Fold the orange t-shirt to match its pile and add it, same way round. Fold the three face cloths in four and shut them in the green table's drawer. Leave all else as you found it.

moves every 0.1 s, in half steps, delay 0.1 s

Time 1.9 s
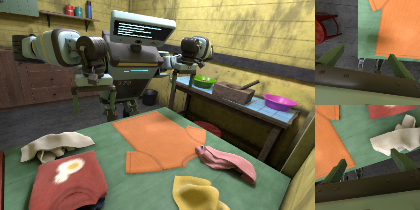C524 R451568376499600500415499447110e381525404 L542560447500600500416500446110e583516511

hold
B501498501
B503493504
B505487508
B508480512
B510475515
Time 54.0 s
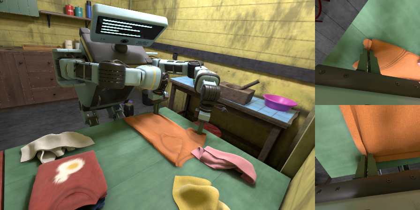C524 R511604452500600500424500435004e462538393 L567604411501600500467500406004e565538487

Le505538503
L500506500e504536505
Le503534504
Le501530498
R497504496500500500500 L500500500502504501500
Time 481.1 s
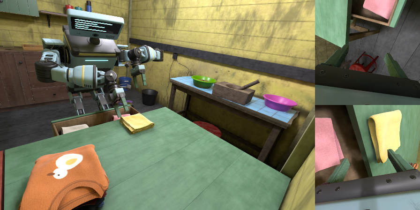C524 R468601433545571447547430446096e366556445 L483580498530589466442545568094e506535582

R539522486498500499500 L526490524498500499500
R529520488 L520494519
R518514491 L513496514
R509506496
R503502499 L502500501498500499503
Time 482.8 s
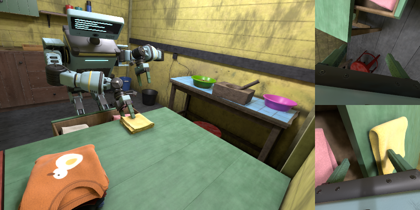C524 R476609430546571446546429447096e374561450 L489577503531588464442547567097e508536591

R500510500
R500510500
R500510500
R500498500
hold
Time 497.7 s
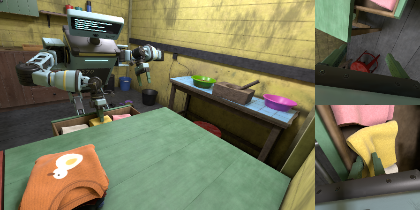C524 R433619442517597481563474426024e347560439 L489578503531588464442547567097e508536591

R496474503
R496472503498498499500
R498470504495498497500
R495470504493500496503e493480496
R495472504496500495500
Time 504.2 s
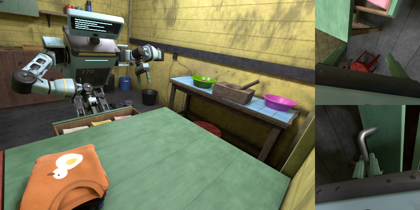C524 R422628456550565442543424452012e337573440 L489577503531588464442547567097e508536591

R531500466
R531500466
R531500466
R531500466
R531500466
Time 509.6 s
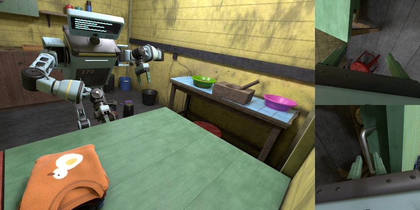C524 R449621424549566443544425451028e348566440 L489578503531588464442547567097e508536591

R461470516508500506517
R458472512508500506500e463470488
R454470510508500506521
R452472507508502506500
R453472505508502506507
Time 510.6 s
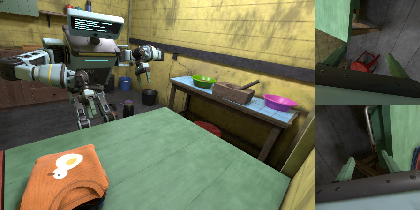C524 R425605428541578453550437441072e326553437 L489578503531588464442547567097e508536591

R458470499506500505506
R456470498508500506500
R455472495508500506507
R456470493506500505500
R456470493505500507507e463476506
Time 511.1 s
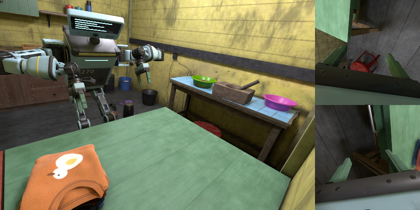C524 R414597428537582457553443437086e318550437 L489578503531588464442547567097e508536591

R457470492507500508500
R458472490508500506505
R461476489506500505500
R467480490504500505500
R479484494504500502500
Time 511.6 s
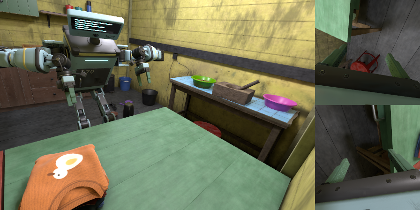C524 R402590425532587463557451434098e308545439 L489577503531588464442547567097e508536591

R487490495
hold
R500500500501500503503
hold
R500500500500500500500
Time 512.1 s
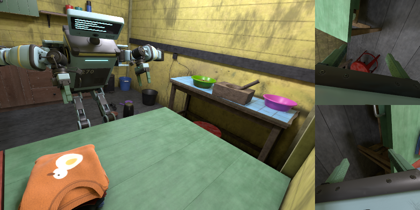C524 R399587424531588464557453433101e305544440 L489577503531588464442547567097e508536591

hold
hold
hold
hold
hold
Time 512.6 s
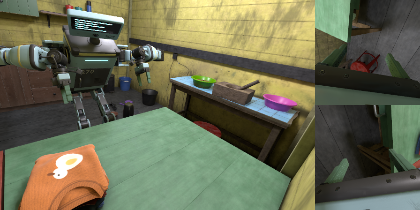C524 R399587424531588464557453433101e305544440 L489578503531588464442547567097e508536591

hold
hold
hold
hold
hold
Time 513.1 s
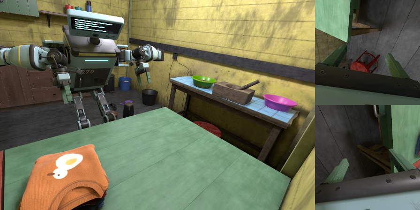C524 R399587424531588464557453433101e305544440 L489577503531588464442547567097e508536591

done
